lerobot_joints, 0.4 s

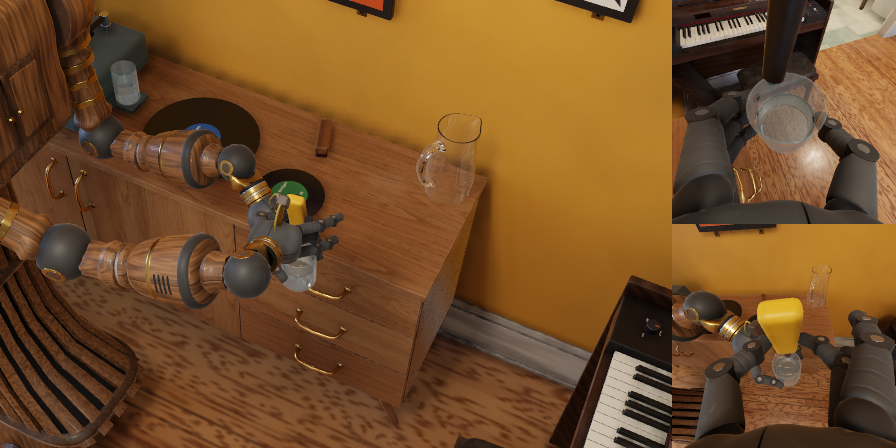R joints 48 -15 60 56 -96 17, 655 119 393, -10 91 -41, 99 12 1, 28, tips 0 -23 144, 23 78 145, 0 23 146, -23 77 145. L joints 5 -1 104 24 -56 58, 647 153 217, 78 -34 -53, -43 -90 -6, 63, tips 0 43 145, 23 -36 146, 0 -38 146, -23 -37 147. Torso joints 844. Camera 1124 -813 1609, -25 60 -76, 90 43 5
{"right_j1.pos": 48.1, "right_j2.pos": -15.0, "right_j3.pos": 59.9, "right_j4.pos": 56.3, "right_j5.pos": -96.2, "right_j6.pos": 17.3, "right_grip.pos": 22, "right_thumb_x.pos": 0.0, "right_thumb_y.pos": -22.6, "right_thumb_z.pos": 144.3, "right_index_x.pos": 23.0, "right_index_y.pos": 78.0, "right_index_z.pos": 145.2, "right_middle_x.pos": 0.0, "right_middle_y.pos": 22.8, "right_middle_z.pos": 146.2, "right_ring_x.pos": -23.0, "right_ring_y.pos": 77.0, "right_ring_z.pos": 144.9, "left_j1.pos": 5.0, "left_j2.pos": -0.8, "left_j3.pos": 103.7, "left_j4.pos": 23.7, "left_j5.pos": -55.7, "left_j6.pos": 58.5, "left_grip.pos": 50, "left_thumb_x.pos": 0.0, "left_thumb_y.pos": 43.2, "left_thumb_z.pos": 144.7, "left_index_x.pos": 23.0, "left_index_y.pos": -35.6, "left_index_z.pos": 146.4, "left_middle_x.pos": 0.0, "left_middle_y.pos": -38.0, "left_middle_z.pos": 146.3, "left_ring_x.pos": -23.0, "left_ring_y.pos": -37.0, "left_ring_z.pos": 146.6, "t1.pos": 843.7}

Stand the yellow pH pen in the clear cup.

{"right_j1.pos": 45.9, "right_j2.pos": -14.8, "right_j3.pos": 57.9, "right_j4.pos": 56.2, "right_j5.pos": -93.9, "right_j6.pos": 13.9, "right_grip.pos": 10, "right_thumb_x.pos": 0.0, "right_thumb_y.pos": -4.5, "right_thumb_z.pos": 137.3, "right_index_x.pos": 23.0, "right_index_y.pos": 77.8, "right_index_z.pos": 145.3, "right_middle_x.pos": 0.0, "right_middle_y.pos": -6.1, "right_middle_z.pos": 133.3, "right_ring_x.pos": -23.0, "right_ring_y.pos": 77.1, "right_ring_z.pos": 144.8, "left_j1.pos": 5.0, "left_j2.pos": -0.8, "left_j3.pos": 103.8, "left_j4.pos": 23.7, "left_j5.pos": -55.8, "left_j6.pos": 58.5, "left_grip.pos": 39, "left_thumb_x.pos": 0.0, "left_thumb_y.pos": 29.6, "left_thumb_z.pos": 142.9, "left_index_x.pos": 23.0, "left_index_y.pos": -27.8, "left_index_z.pos": 145.4, "left_middle_x.pos": 0.0, "left_middle_y.pos": -31.0, "left_middle_z.pos": 145.3, "left_ring_x.pos": -23.0, "left_ring_y.pos": -29.1, "left_ring_z.pos": 145.6, "t1.pos": 843.8}
